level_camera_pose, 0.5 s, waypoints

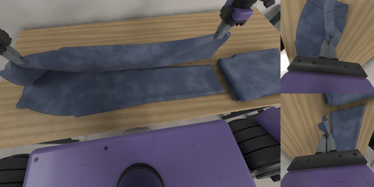R 350 360 446, 0 100 0, 15 0 -99, 7. L -478 361 305, 1 100 0, -22 0 97, 4. Base. Head -9 66. Camera 1346, 0 91 41, 100 0 0
R588590362500600500515500401007 L380590326501600500478500597004 B500500500 E500500

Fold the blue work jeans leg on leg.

R588590361500600500515500401006 L380590326500600500478500597001 E500499
